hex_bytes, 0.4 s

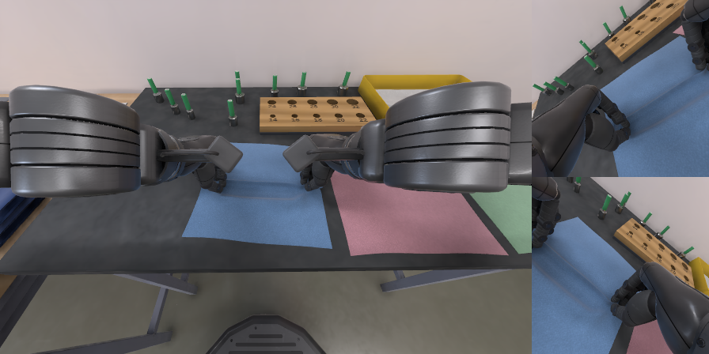R 83 283 211, -11 99 2, -15 -4 99, 0, tips 15 35 124, 21 48 125, 4 48 125, -13 47 121, -27 49 109. L -91 284 209, 11 99 2, -12 4 -99, 4, tips 16 -33 124, 20 -44 123, 4 -61 125, -12 -48 121, -28 -50 110. Base. Head 0 31. Camera 299, 0 79 61, 100 0 0

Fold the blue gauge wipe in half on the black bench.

7FB7FD7F87FC7E27FFFFF8008008007FD8138028008008008008008007F2803800800800800800800800FFF80080080080F7E88088008008008007F28007FF7F3800800800800800800
